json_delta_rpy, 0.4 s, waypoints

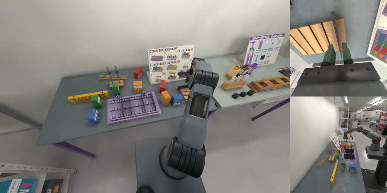R 593 -285 87, 0 0 -100, 100 7 0, 22. Base. Camera 14 157 709, 61 -8 -79, -13 -99 0

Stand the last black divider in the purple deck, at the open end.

{"arm": {"position": {"x": 0.1, "y": 0.5, "z": -21.5}, "rotation": {"roll": -0.1, "pitch": -0.2, "yaw": 0.0}}}
